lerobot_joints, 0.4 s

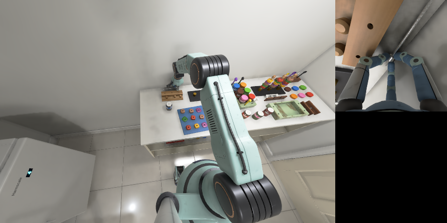R joints -13 61 66 -7 35 9, 673 142 20, 23 0 -97, 96 16 23, 14, tips 0 -13 147, 13 8 147, -14 8 147. Torso joints 317. Base. Camera 34 211 731, 49 0 -87, 1 -100 0
{"j1.pos": -12.8, "j2.pos": 61.1, "j3.pos": 66.3, "j4.pos": -7.0, "j5.pos": 35.2, "j6.pos": 8.8, "grip.pos": 10, "thumb_x.pos": 0.0, "thumb_y.pos": -13.2, "thumb_z.pos": 147.2, "index_x.pos": 12.9, "index_y.pos": 8.2, "index_z.pos": 147.3, "middle_x.pos": -14.0, "middle_y.pos": 8.5, "middle_z.pos": 146.6, "t1.pos": 316.5, "forward.pos": 0.0, "left.pos": 0.0, "turn_left.pos": 0.0}

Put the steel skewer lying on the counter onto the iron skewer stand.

{"j1.pos": -11.4, "j2.pos": 61.0, "j3.pos": 66.5, "j4.pos": -6.4, "j5.pos": 35.0, "j6.pos": 7.0, "grip.pos": 11, "thumb_x.pos": 0.0, "thumb_y.pos": -14.2, "thumb_z.pos": 146.2, "index_x.pos": 14.9, "index_y.pos": 7.7, "index_z.pos": 146.8, "middle_x.pos": -13.4, "middle_y.pos": 7.5, "middle_z.pos": 146.6, "t1.pos": 316.5, "forward.pos": 0.0, "left.pos": 0.0, "turn_left.pos": 0.0}
